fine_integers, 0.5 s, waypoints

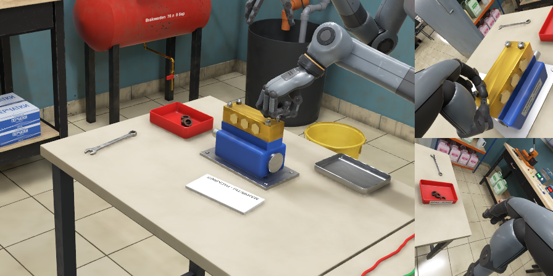R 480 -175 263, 0 0 -100, 100 0 0, 96, tips 17 -13 122, 29 106 123, 6 107 125, -18 107 121. L 477 258 145, 0 -1 -100, -96 -27 0, 3, tips 17 -31 108, 25 -58 110, 6 -44 75, -13 -40 66. Base. Camera 634 1745 787, 0 -90 -43, -100 -3 5
47972,-17453,26308,-22217,-22211,6,9600,1686,-1269,12194,2906,10595,12350,560,10699,12462,-1797,10678,12109,47678,25804,14526,24986,-18860,113,326,1709,-3094,10789,2487,-5753,10990,560,-4387,7459,-1313,-4049,6635,0,0,0

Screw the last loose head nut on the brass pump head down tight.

48002,-17524,26270,-22214,-22211,3,9600,1682,-1267,12195,2905,10594,12350,560,10697,12462,-1797,10677,12109,47911,25764,14327,18272,-25432,21,0,1918,-4524,10089,2385,-4454,10057,560,-4394,6987,-1317,-4054,6164,0,19,0
